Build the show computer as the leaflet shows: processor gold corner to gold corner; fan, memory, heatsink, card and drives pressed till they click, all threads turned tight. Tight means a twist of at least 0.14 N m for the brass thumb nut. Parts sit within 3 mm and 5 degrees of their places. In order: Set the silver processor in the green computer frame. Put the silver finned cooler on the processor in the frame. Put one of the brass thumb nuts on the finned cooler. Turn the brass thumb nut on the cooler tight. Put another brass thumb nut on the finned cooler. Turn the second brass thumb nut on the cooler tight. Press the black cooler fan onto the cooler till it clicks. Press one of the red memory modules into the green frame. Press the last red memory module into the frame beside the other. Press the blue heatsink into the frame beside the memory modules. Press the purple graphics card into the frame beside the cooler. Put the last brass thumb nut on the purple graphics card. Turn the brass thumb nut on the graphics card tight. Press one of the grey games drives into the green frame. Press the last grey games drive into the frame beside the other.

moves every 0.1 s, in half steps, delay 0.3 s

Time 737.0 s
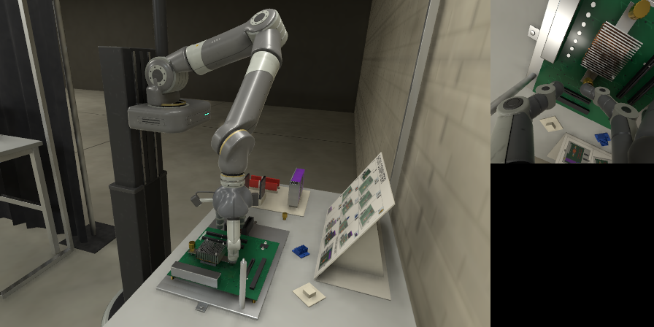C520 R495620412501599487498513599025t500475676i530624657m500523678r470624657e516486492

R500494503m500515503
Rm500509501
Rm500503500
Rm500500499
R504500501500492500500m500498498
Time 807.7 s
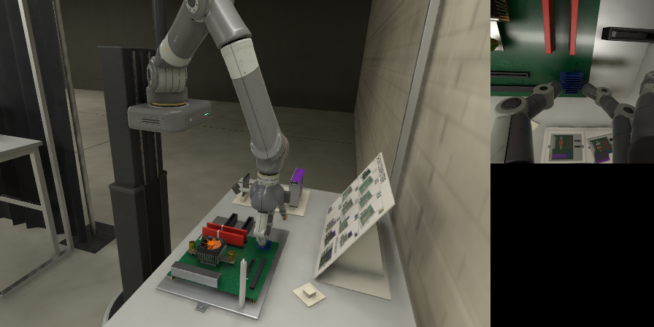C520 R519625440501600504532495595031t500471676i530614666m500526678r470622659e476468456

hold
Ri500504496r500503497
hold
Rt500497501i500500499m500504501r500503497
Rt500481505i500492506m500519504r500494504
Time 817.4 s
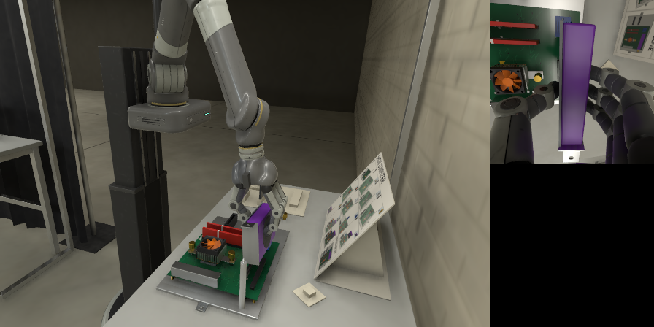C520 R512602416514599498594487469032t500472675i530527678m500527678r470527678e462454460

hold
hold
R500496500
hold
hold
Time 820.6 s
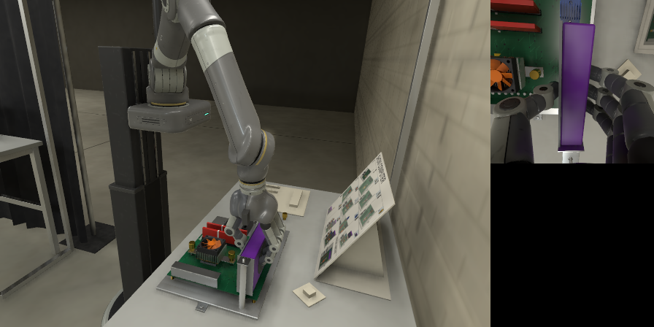C520 R510616410508599512595496469032t500472675i530527678m500527677r470527677e464470448

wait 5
R500500500t500521493i500488497m500489497r500488497
Rt500506498i500497499m500497499r500496499
Rt500499500i500501500m500501500r500501500
Rt500498500i500502500m500502500r500502500
Rt500497500i500503500m500503500r500503500
Rt500496500i500505500m500504500r500505500
Rt500492500i500507500m500506500r500507500
Rm500505500
Rt500496501m500504500
hold
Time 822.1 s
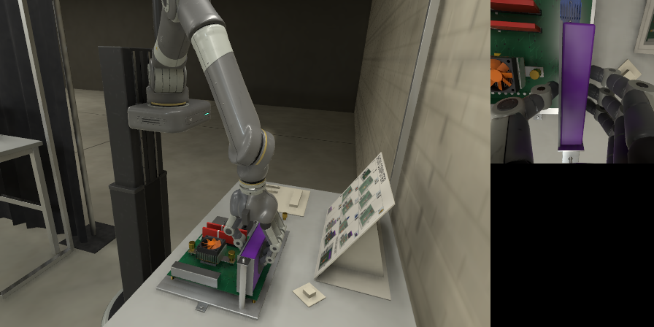C520 R510616410508599512595496469039t500468675i530531678m500531678r470531678e464470448

hold
Rt500499500
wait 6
R500482500
R500462500
R500456500
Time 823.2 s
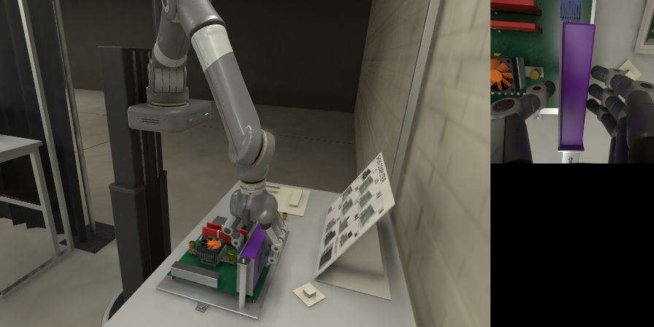C520 R510616410508599512595496469052t500461676i530537678m500536678r470536678e464470448

R500464500
R500480500
hold
hold
hold
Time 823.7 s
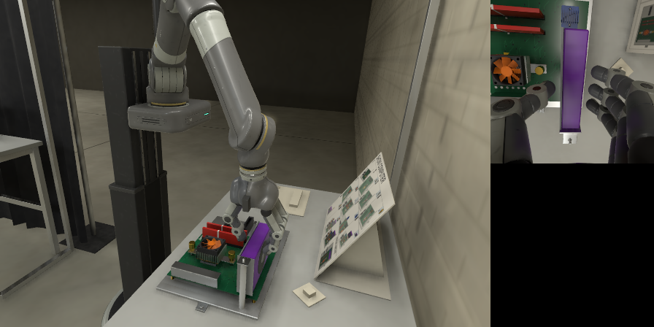C520 R510607409508599512595496469052t500461676i530537678m500536678r470536678e462465451

Rt500498501i500505501m500503501r500505501
Rt500485505i500520502m500516504r500521503
Rt500465505i500554498m500534504r500551500
Rt500454500i500571486m500545500r500567488
Rt500464497i500563477m500538496r500557482
Ri500530485r500539479
Rt500486495i500514489
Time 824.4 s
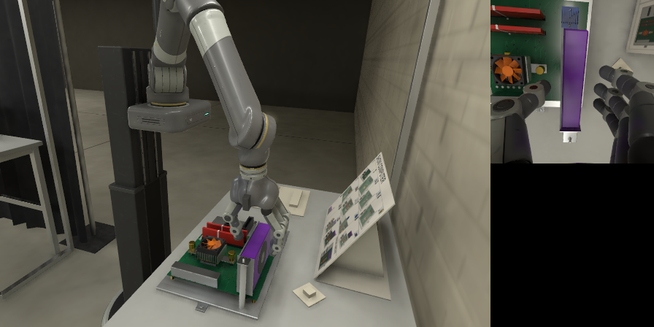C520 R510607409508599512595496469082t500447680i530560681m500553682r470559682e462465451

Rt500492497i500508494r500511492
Rt500495498
R500494503498500499500t500507499m500492500
R503486510494500498500t500512500m500488500
R507482523486500495500t500511500m500489500
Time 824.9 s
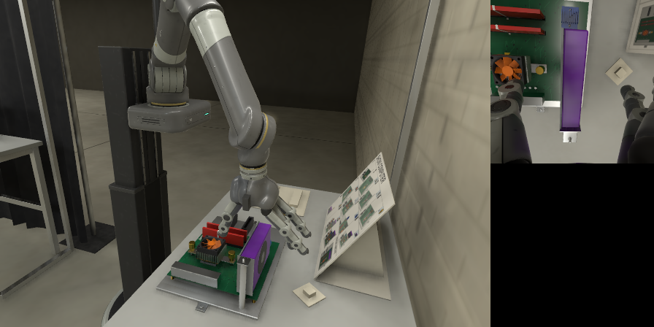C520 R510607409508599512595496469152t500409677i530622659m500590678r470623658e462465451

R512486540477498490500t500509499m500490499
R517494553471498488500t500508499m500490499
R520502566468498486500t500507500m500489500
R524510574466498482500t500506500m500488500
R526516581469496481500t500507500m500488500
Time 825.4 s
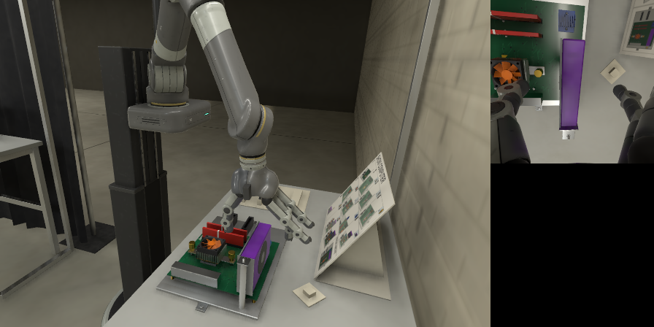C520 R512604414513599502595489470132t500420676i530624658m500576679r470624658e462457457

R528518585475496480500t500508500m500488500
R530522586482494484500t500508500m500488500
R528524585489494489500t500508500m500488500
R530526586496494495500t500509500m500488500
R532528586504492501500t500509500m500488500
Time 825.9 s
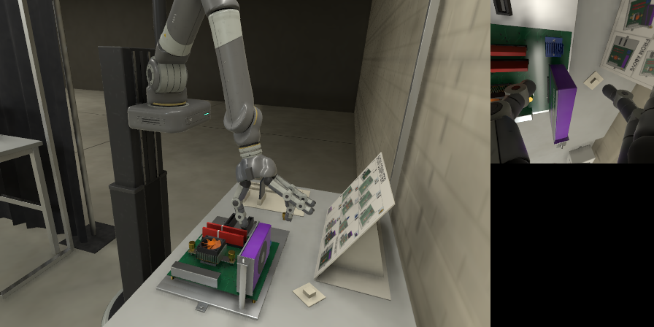C520 R519607434529593476591466478104t500431676i530624658m500558678r470623658e474450473

R532528583511492506500t500510500m500488500
R530528582515492509500t500510500m500488500
R533528581516492512500t500509500m500489500
R533528578516492515500t500511500m500495500
R531528577517494518500t500512500m500496500
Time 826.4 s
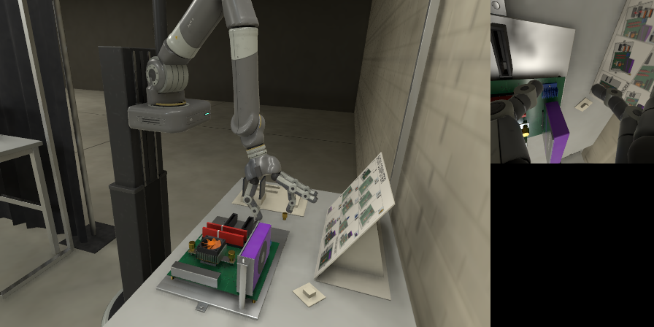C520 R528614458534591477591462484074t500442676i530624658m500540678r470623658e488454482

R531526572515494519500t500512500
R527524564513494520500t500512500m500498500
R522518553508496519500t500504500
R517516543506496515500t500503499i500499500m500494499r500500499
R514512534506496512500t500506499i500501499m500499500r500501499
